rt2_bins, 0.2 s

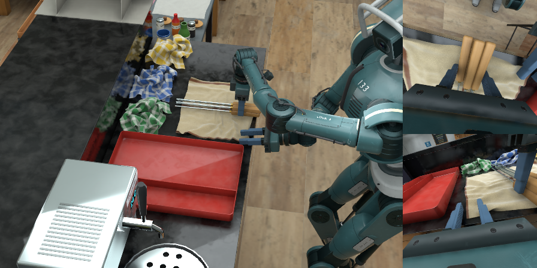R 461 35 13, 98 0 -19, 0 -100 1, 33. L 483 -108 24, 1 0 -100, 0 100 0, 53. Base. Camera 396 1517 1359, 10 -73 -67, -99 -15 1

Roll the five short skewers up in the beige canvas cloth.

0 128 128 128 128 128 128 178 128 128 126 128 128 128 143 128 128 128
